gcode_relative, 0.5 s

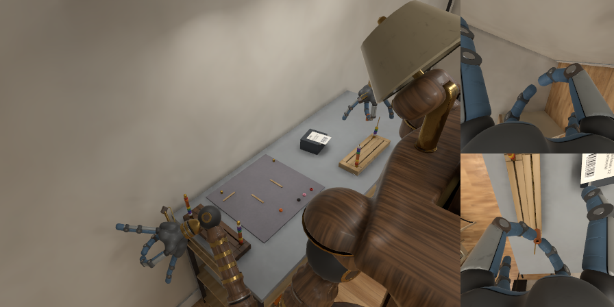R 478 -753 1064, 0 1 -100, 66 -75 0, 11, tips 0 -15 162, 116 0 177, 0 16 163, -115 0 177. L 646 508 1066, 43 83 -36, 79 -54 -28, 12, tips 0 16 163, 144 0 159, 0 -16 163, -143 0 160. Base. Camera -98 653 2023, 60 -49 -63, -69 -72 -10

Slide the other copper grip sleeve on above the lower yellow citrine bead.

T1 G91 G1 X-17.2 Y-98.2 Z-0.3 A0.3 B0.0 C2.4 S0.0
T2 G91 G1 X0.1 Y-0.3 Z0.1
